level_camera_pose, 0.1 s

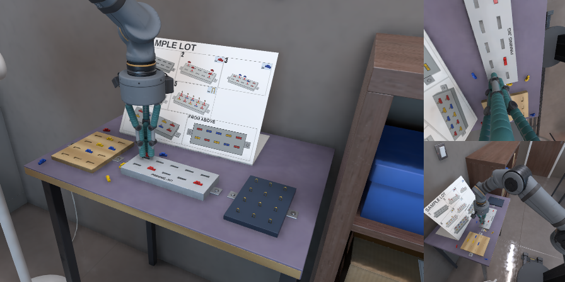R -146 398 696, 0 100 0, 8 0 -100, 8. Base. Camera 441, 2 46 89, 100 -4 0
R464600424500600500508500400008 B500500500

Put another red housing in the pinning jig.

R464601424500600500508500400007
